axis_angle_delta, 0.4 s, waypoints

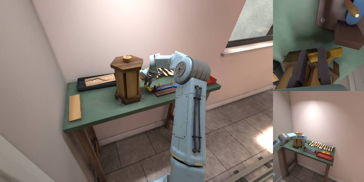R 661 -174 1084, 15 14 -98, -90 -39 -19, 20. Base. Head -21 38. Camera 21 154 1593, 74 -28 -61, -35 -94 0

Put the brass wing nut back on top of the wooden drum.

position: -0.3 -4.9 11.7; rotation: -0.96 0.02 -0.27 23.3; gripper: 0.0
base: 0.0 0.0 0.0
head: 0.2 0.0
